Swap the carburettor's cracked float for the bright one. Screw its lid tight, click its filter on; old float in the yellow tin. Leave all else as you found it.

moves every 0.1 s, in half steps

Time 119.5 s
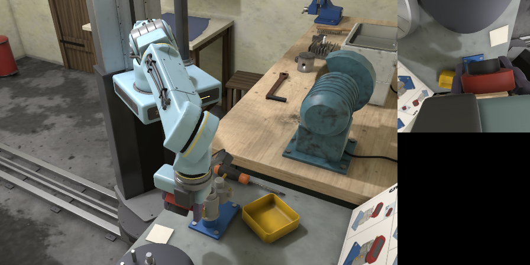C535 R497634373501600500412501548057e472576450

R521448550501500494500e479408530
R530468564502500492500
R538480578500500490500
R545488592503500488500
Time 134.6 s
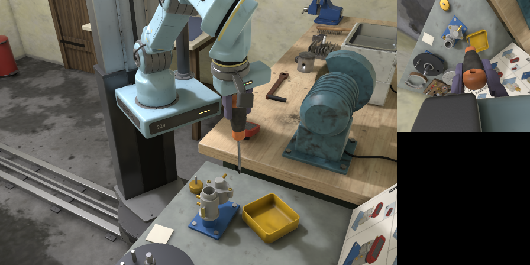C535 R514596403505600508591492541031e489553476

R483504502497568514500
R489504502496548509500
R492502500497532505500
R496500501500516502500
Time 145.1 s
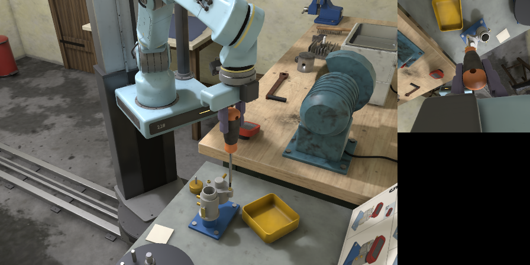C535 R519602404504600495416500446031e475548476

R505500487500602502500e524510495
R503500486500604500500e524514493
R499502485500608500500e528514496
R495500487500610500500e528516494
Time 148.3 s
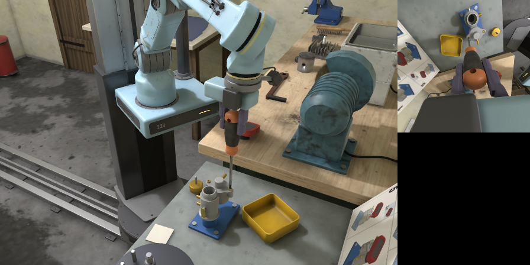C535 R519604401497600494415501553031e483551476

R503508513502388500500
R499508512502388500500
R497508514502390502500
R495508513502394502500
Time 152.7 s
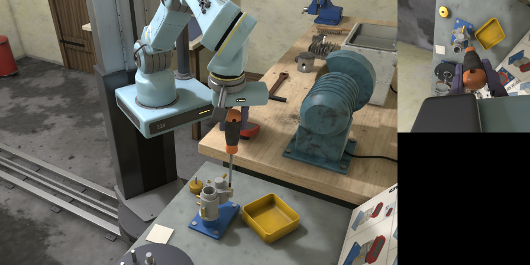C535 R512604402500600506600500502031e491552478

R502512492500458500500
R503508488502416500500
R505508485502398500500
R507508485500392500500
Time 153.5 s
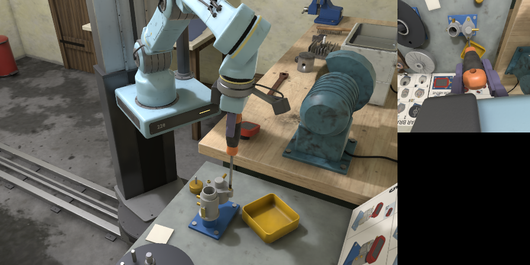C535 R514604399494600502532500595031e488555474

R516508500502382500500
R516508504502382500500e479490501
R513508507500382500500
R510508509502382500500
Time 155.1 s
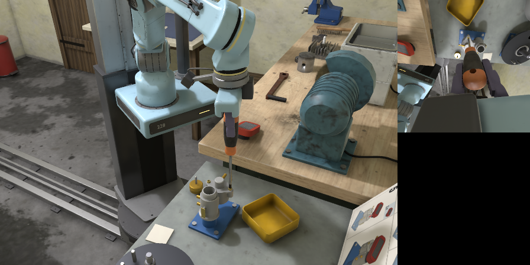C535 R516604406507600499491500400031e467548474

R494494499500452500500
R502486500500498502500
R508486500500546502500e509496504
R511494498500580500500
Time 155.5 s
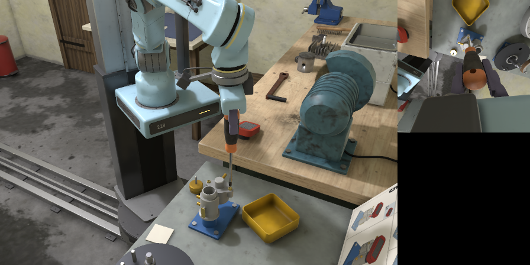C535 R516602406506600500496500400031e467549474

R512500494500592500500
R513500495500596500500
R510500492500598500500
R507500489500600500500
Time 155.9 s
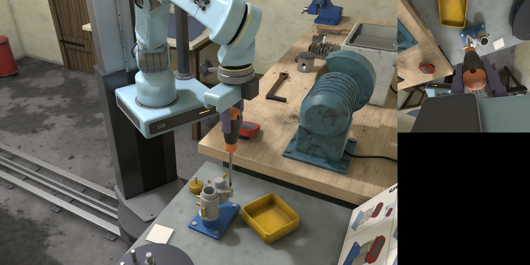C535 R518602405505600496430500428031e472548476

R507498489500600500500
R507498489500602500500
R503500486500604500500e526512496
R499502485500604500500e524516493
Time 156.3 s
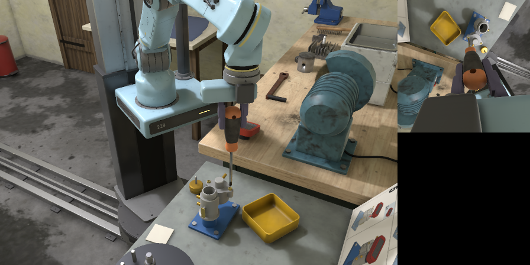C535 R519602402500600493400500499031e479549476

R495502487500608500500e526516494
R494500488500612500500e527518492
R490500490500612500500
R488500491500612500500
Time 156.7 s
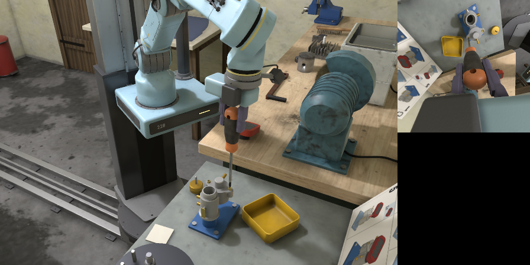C535 R518602399495600496433500574031e484553475

R487498495500616500500
R486500497500614500500
R484500498500612500500
R485500503500612500500
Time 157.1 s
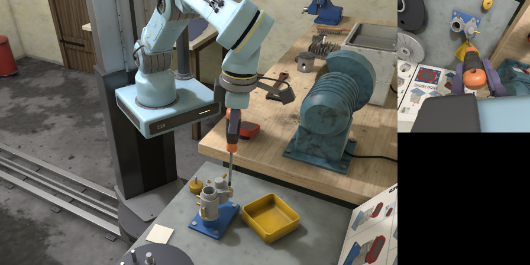C535 R515602399493600501514500599031e488556473

R486500507500612500500
R490500510498608500500
R491500510498604500500e498486510
R493500513500604500500
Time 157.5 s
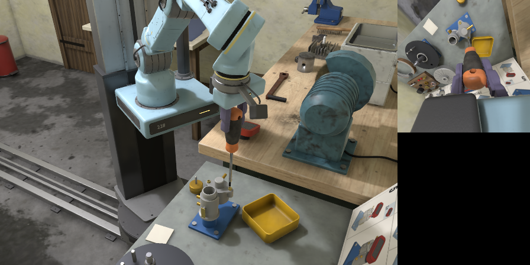C535 R512602400496600505582500557031e489555475

R495502513500606498500
R499500512498586500500
R499500506500542500500
hold
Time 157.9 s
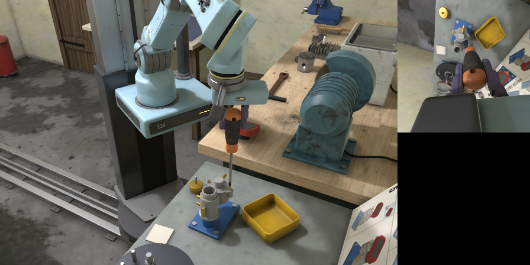C535 R512602403500600507600500501031e490552478

R498500500500500500500
hold
hold
R500510500
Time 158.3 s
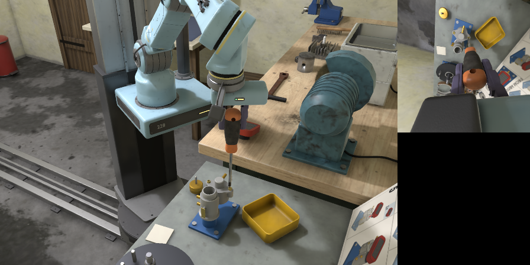C535 R511603402500600507600500501031e490552478

R500518500500494500500
R502512492500456500500
R503508486502416500500
R505508485502398500500
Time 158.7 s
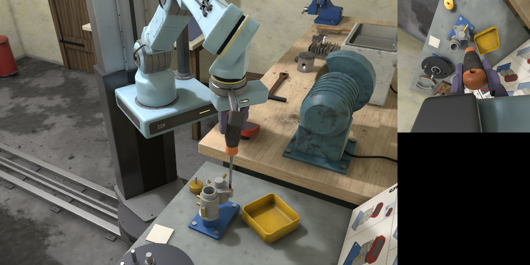C535 R512604401497600507591500541031e489554476

R507508485500394500500
R511508488500392500500
R512508491500388500500
R514508493500388500500
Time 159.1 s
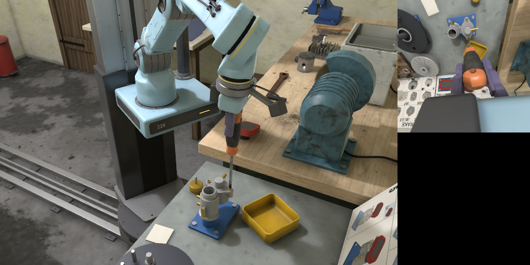C535 R514604399494600503542500591031e488556474

R515508495500386500500
R516508500502386500500e484494500
R516508504502384500500
R513508507502382500500
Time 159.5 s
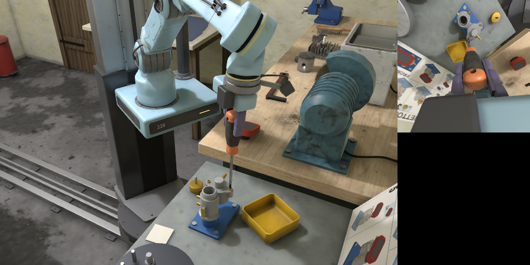C535 R517604399494600496447500585031e486554474

R512508511502382500500
R508508512502386500500
R505508513502390500500
R501508515502392502500
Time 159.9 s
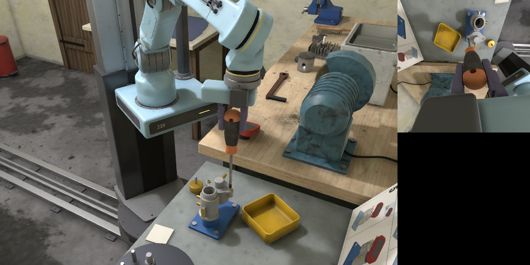C535 R519604402499600493403501525031e480549476

R499508514502392502500e466492498
R495508513502392502500
R491506510502394500500
R490506510502398502500
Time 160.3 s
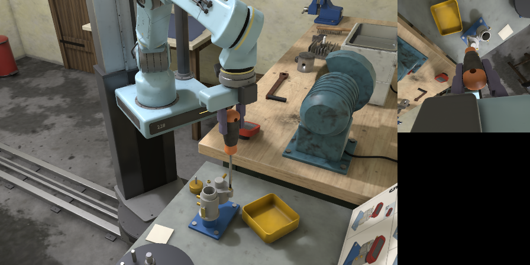C535 R518604405505600494420500439031e473547476

R488506508502402502500
R487506505500402502500
R485506505500400502500
R485506501500404502500e475512484
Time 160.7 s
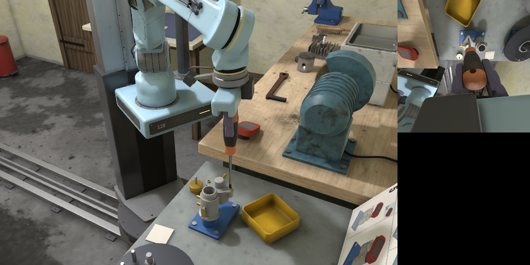C535 R516604406508600498482500402031e467548475

R488504499500414502500e479514483
R492494498500452502500
R500486500500498502500
R506486499500546500500
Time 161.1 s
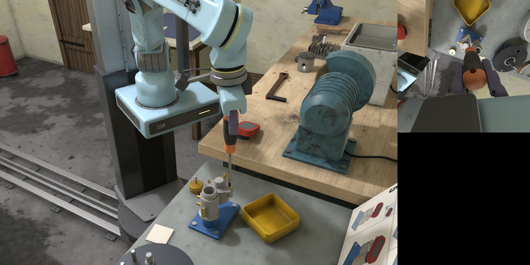C535 R515603406507600500508500400031e466549473

R513496499500580500500
R513500495500592500500
R512498492500594500500
R510498492500598500500
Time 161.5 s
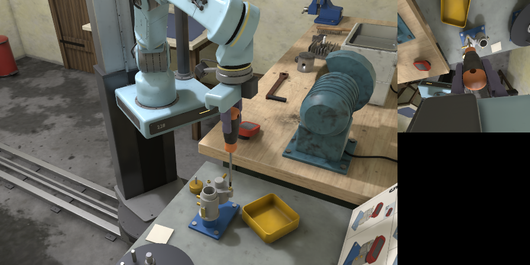C535 R518602405505600496437500422031e470548475

R508500492500600500500
R507500489500600500500e525506499
R505500487500604500500e528510496
R503502486500606500500e530512496
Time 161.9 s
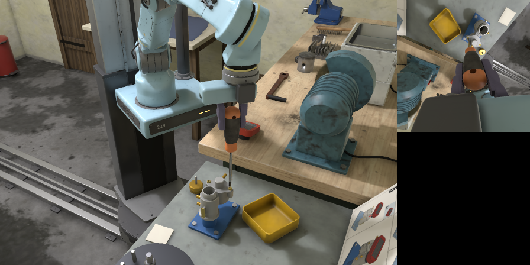C535 R519602402501600493401500488031e476549476

R499500487500606500500
R495500487500608500500
R493500486500612500500
R492500488500614500500
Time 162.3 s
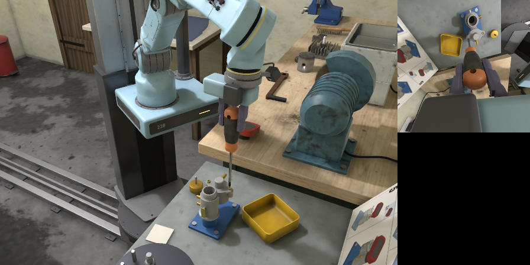C535 R518602399495600495425500566031e483552475

R488500491500614500500
R485500495500616500500
R486500499500614500500
R485500501500614500500
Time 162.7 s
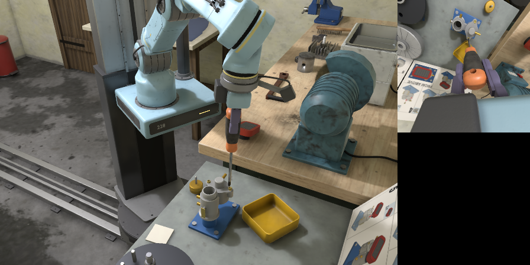C535 R515602399493600501504500600031e487556474

R487500503500612498500e499502496
R487500505500610498500e496496501
R486500509500608500500e501492506
R491500512500604500500e503490513
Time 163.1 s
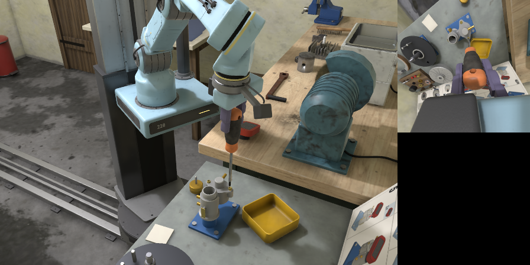C535 R512602400496600506577499564031e488555474

R495500513498604500500e505486513
R495500513500604500500
R497504512500584500500
R499514506500544500500
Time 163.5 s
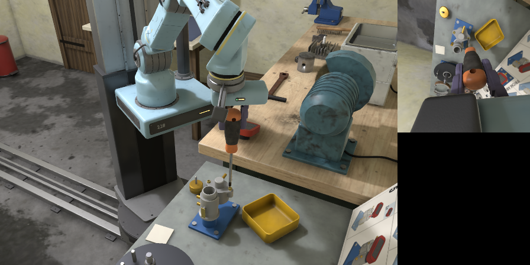C535 R511603402500600507600500502031e489553477

R500516498500492500500
R500510490500438500500
R503508486500406502500
R507508485500394502500
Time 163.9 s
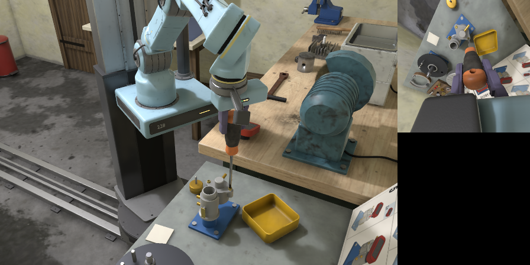C535 R512604401498600506592500540031e489554475

R509508486500394500500
R511508488500392500500
R512508491500390500500
R516508493500386500500
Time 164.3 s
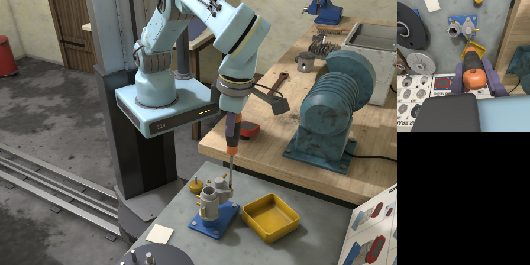C535 R514604399493600502534500594031e488556473

R517508498502384500500
R516508502502384500500e481490502
R515508505502382500500
R512508509502380498500
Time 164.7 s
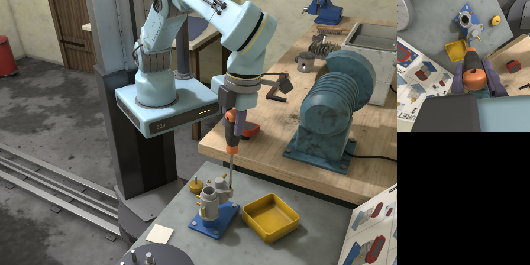C535 R518604399494600495440500580031e485553474

R510508510502382500500
R508508512502386500500
R505508513502386502500
R501508515502390502500
